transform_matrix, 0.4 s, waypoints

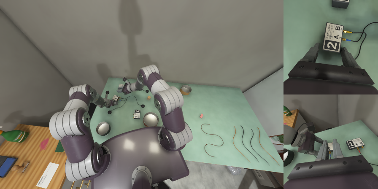R 560 47 156, 42 75 -51, 87 -49 -1, 18. L 531 134 20, 44 -25 -86, -49 -87 0, 72. Base. Camera 13 -18 842, 54 -15 -83, -26 -97 0
right matrix: 0.253 0.871 0.420 0.560 0.440 -0.490 0.752 0.047 0.862 -0.006 -0.507 0.156; gripper: 0.018
left matrix: 0.747 -0.495 0.444 0.531 -0.428 -0.869 -0.249 0.134 0.509 -0.004 -0.861 0.020; gripper: 0.072
base: 0.000 0.000 0.000

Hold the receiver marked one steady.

right matrix: 0.253 0.871 0.420 0.560 0.440 -0.490 0.752 0.046 0.862 -0.006 -0.507 0.157
left matrix: 0.747 -0.494 0.444 0.525 -0.420 -0.869 -0.260 0.136 0.515 0.008 -0.857 0.036
